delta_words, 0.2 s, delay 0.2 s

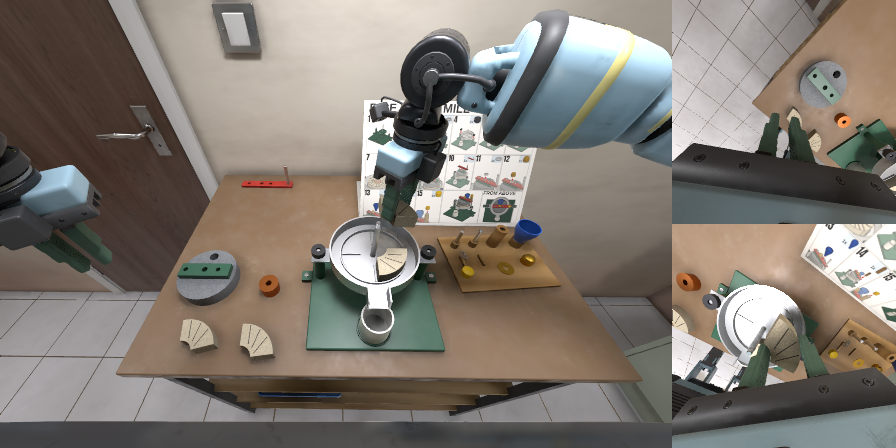R 107 288 312, -4 100 -3, 71 5 70, 40. L -339 275 192, 0 100 0, 86 0 51, 15. Base. Head 0 47. Camera 476, 0 73 68, 100 0 0

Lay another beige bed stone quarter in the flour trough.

R left 1 down 9 near 1 tipaway 0 close 6 L right 0 B500500500 E500499
